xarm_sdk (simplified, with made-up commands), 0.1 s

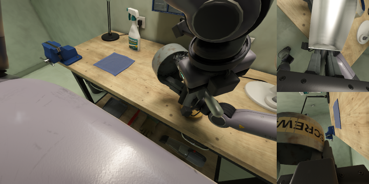R 474 125 133, 28 96 -2, 0 -2 -100, 8. L 369 10 240, 42 -18 -89, 59 -69 42, 17. Camera 124 44 443, 56 37 -74, 55 -83 0
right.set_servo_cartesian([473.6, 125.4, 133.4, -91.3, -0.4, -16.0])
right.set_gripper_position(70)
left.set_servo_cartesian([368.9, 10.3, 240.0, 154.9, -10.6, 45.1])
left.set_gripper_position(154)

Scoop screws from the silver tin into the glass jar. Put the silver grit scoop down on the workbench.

right.set_servo_cartesian([473.5, 125.4, 133.7, -91.2, -0.5, -16.0])
right.set_gripper_position(0)
left.set_servo_cartesian([368.7, 10.2, 240.4, 154.8, -10.7, 45.1])
left.set_gripper_position(0)
